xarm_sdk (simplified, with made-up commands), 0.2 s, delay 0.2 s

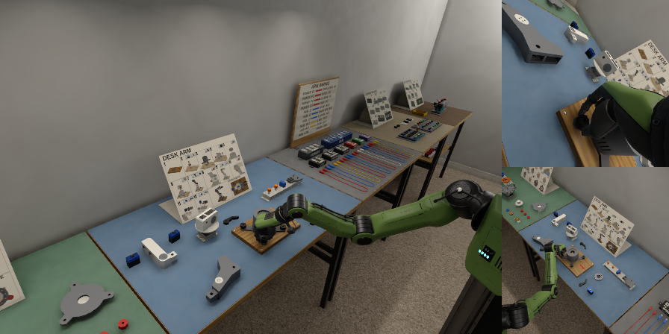R 625 -440 43, -11 -18 -98, 86 -50 0, 6, tips 5 32 124, 25 61 126, 6 45 70, -10 41 63. Base. Camera 962 414 826, -26 -85 -46, -96 26 6
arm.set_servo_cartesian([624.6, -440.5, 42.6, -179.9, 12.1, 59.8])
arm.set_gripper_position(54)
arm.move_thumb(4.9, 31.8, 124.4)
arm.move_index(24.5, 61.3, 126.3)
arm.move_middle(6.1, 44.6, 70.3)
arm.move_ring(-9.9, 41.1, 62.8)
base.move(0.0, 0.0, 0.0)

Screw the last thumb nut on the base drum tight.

arm.set_servo_cartesian([624.0, -440.5, 42.9, -179.8, 12.1, 59.8])
arm.set_gripper_position(0)
arm.move_thumb(17.9, 42.3, 121.3)
arm.move_index(18.1, 50.3, 122.3)
arm.move_middle(6.1, 44.6, 69.9)
arm.move_ring(-9.8, 41.1, 62.9)
